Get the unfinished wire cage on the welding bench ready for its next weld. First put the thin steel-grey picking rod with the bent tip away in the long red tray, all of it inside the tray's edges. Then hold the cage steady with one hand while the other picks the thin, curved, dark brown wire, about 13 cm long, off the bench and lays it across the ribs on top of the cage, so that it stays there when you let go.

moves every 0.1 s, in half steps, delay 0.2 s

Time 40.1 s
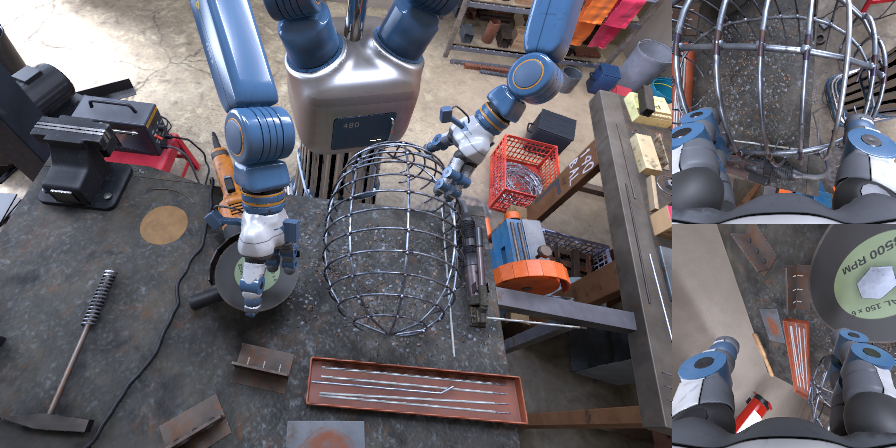C559 R480629303503581442527556579104t500436619i515563620m485562620e457554403 L560634368451585481497520598115t500570616i515431617m485432617e594541439

hold
R491500506499502497500t500503500i500495500m500495500
R479500520t500512500i500489500m500488500
R464500532502502497500i500489500
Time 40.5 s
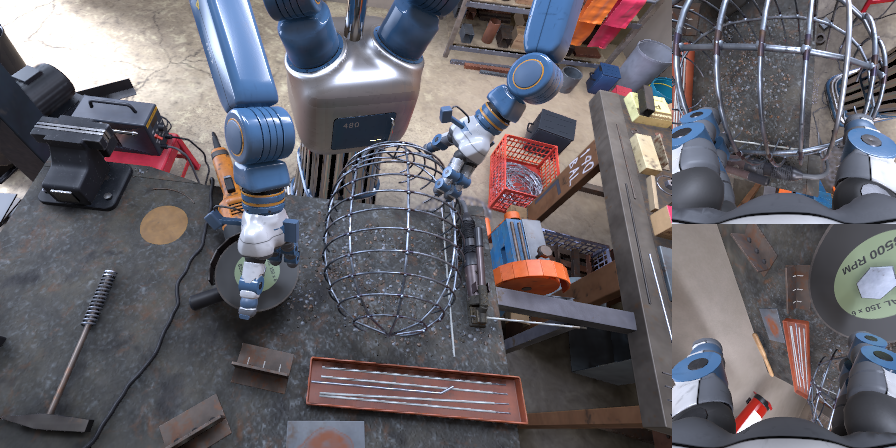C559 R480629304503581441527556578115t500429616i515569618m485569618e457554403 L560635368451585481497520598115t500570616i515431617m485432617e594541439

R455502540503500495500t500510499i500490499m500491499
R450504544504500493500t500509499i500491499m500491499
R447504545504502493500t500511499i500490499m500490499
R449504546504502493500t500511499i500489499m500489499
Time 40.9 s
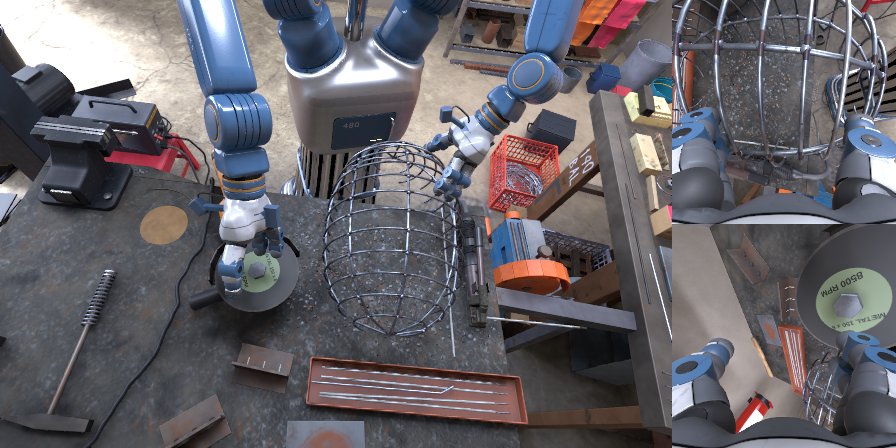C559 R470629312506582443530553579091t500442616i515556618m485556618e450550410 L560634368451585481497520598115t500570616i515431617m485432617e594541439

R449504546504502493500t500512497i500488497m500488497
R448504548505502496500t500512494i500488494m500487494
R449506546507500497500t500513493i500487493m500487493
R451508545507500497500t500512494i500488494m500488494
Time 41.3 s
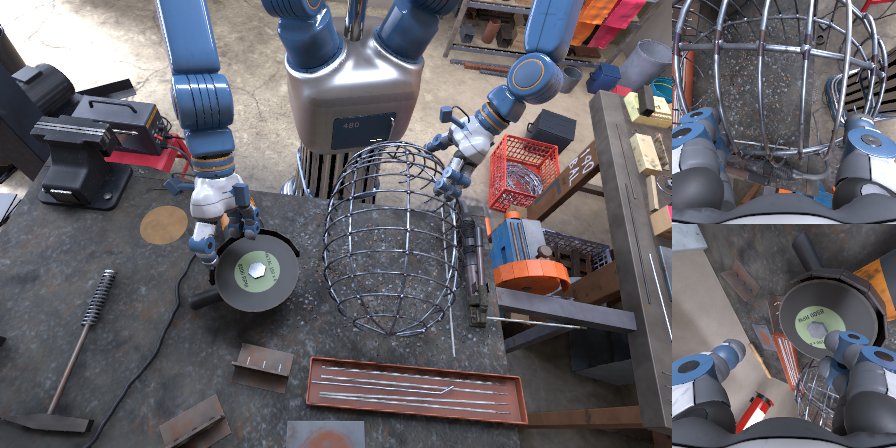C559 R458630323509584446534549581061t500457613i515541614m485541614e442547418 L560634368451585481497520598115t500570616i515431617m485432617e594541439

R452510548507502500500t500512497i500488497m500488497
R454512549510502503500t500511499i500489499m500489499
R455514547512502507500t500511499i500489499m500488499
R457518549514502508500t500506500i500495500m500495500
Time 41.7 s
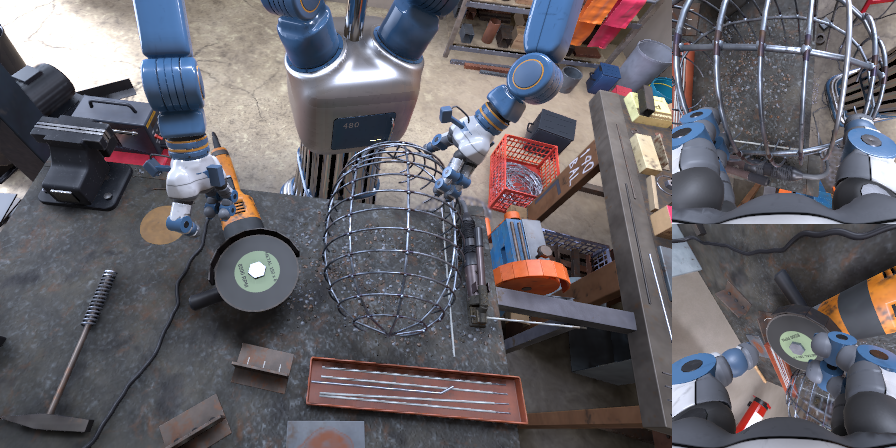C559 R449632332508586450534545583038t500469609i515530610m485530610e437545425 L560634368451585481497520598115t500570616i515431617m485432617e594541439

R457520549514502511500t500505497i500496498m500496498
R458522550515502514500t500502500i500498500m500498500
R458522550515500514500t500505500i500495500m500495500
R460524551516500512500
